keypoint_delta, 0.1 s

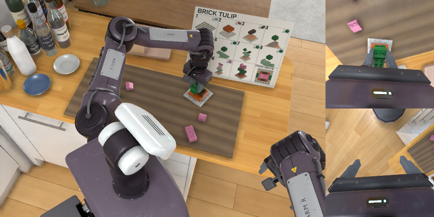R 323 853 287, 0 100 0, -56 0 83, 110. L 141 1070 794, 0 100 -1, -76 1 65, 31. Base. Camera 1176, 0 84 54, 100 0 0

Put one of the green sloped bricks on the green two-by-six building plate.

R500500500 L500504500509500494492500508 B500500500
